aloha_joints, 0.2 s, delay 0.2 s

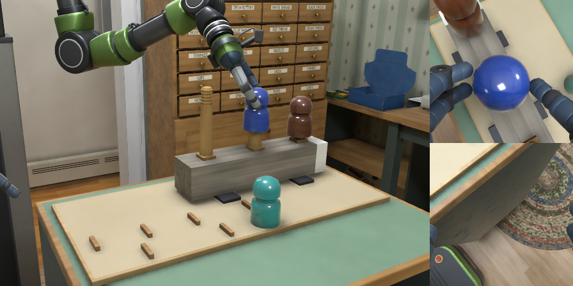R joints -11 4 91 48 -98 39, 515 -8 83, 39 43 -81, 80 -60 7, 126, tips 0 -75 146, 12 74 147, -12 74 147. L joints 41 4 113 29 -78 99, 492 536 207, 26 45 -85, 85 -53 -2, 55, tips 0 36 145, 12 -36 146, -12 -37 147. Torso joints 770. Base. Camera 1310 -27 433, -83 47 -32, 49 87 2
[0.710, 0.066, 1.967, 0.514, -1.353, 1.736, 0.44, 0.000, 0.036, 0.145, 0.012, -0.036, 0.146, -0.012, -0.037, 0.147, -0.185, 0.072, 1.580, 0.840, -1.702, 0.673, 1.00, 0.000, -0.075, 0.146, 0.012, 0.074, 0.147, -0.012, 0.074, 0.147, 0.770, 0.000, 0.000, 0.000]

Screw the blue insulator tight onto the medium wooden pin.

[0.415, 0.192, 1.806, -0.455, -1.244, 2.904, 0.37, 0.000, 0.033, 0.146, 0.012, -0.031, 0.146, -0.012, -0.031, 0.147, -0.186, 0.072, 1.580, 0.840, -1.702, 0.673, 1.00, 0.000, -0.075, 0.146, 0.012, 0.074, 0.147, -0.012, 0.074, 0.147, 0.770, 0.000, 0.000, 0.000]
